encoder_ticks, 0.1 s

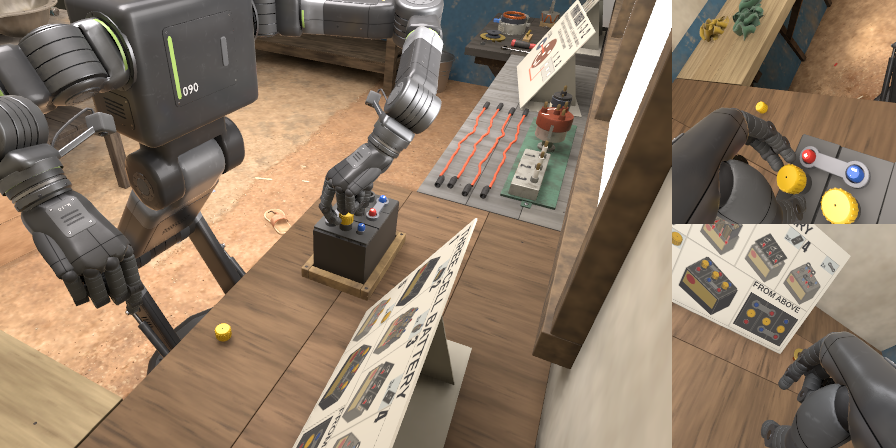R joints 128 106 -114 135 -108 73 -148, 324 -393 237, 0 0 -100, 100 0 0, 20, tips 15 22 124, 15 72 126, 6 44 74, -10 41 66, -21 39 59. L joints 91 28 -100 94 123 -62 -66, 385 15 151, 0 1 -100, 51 86 1, 31, tips 15 -24 124, 24 -70 125, 6 -70 125, -10 -40 64, -22 -40 58. Torso joints 344. Base. Camera 780 -587 671, -46 65 -61, 81 58 2
3501,3255,746,3587,820,2880,365,20,15,22,124,15,72,126,6,44,74,-10,41,66,-21,39,59,3079,2366,907,3117,3446,1347,1294,31,15,-24,124,24,-70,125,6,-70,125,-10,-40,64,-22,-40,58,344,0,0,2048

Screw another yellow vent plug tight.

3503,3255,749,3586,823,2882,363,20,15,22,124,15,71,126,6,44,74,-10,41,66,-21,39,59,3146,2422,823,3238,3346,1553,1606,31,14,-23,124,23,-70,125,6,-70,125,-10,-40,66,-22,-40,59,343,0,0,2048
